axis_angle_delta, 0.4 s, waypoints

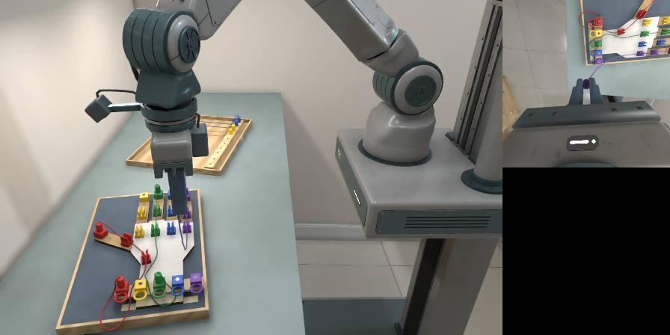R 496 365 247, 1 0 -100, 16 -99 0, 11. Base. Camera 389 839 569, 1 -87 -49, -100 0 -1

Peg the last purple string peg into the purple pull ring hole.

position: 0.0 0.8 -2.3; rotation: 0.56 -0.83 0.02 0.1; gripper: 0.0
base: 0.0 0.0 0.0
